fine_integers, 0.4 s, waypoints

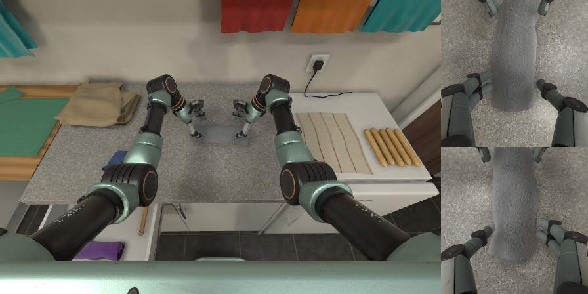R 637 -65 208, 6 44 -89, 100 0 7, 74, tips 0 -47 145, 12 45 147, -12 45 147. L 637 78 209, 7 -44 -89, -100 0 -7, 74, tips 0 46 146, 12 -45 147, -12 -46 146. Base. Head 0 56. Camera 127 0 829, 55 0 -83, 0 -100 0
63709,-6540,20793,-19713,-20119,-5325,7438,0,-4655,14515,1152,4490,14688,-1151,4496,14672,63651,7755,20861,19754,-20078,5404,7448,0,4622,14582,1152,-4523,14684,-1151,-4551,14636,0,0,0,-3,9798

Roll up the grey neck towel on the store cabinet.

63527,-6506,21468,-19658,-20039,-5406,7413,0,-4663,14504,1151,4480,14696,-1152,4485,14680,63482,7747,21548,19680,-19987,5467,7453,0,4689,14498,1152,-4587,14652,-1151,-4543,14631,-1,-5,-2,-3,9795
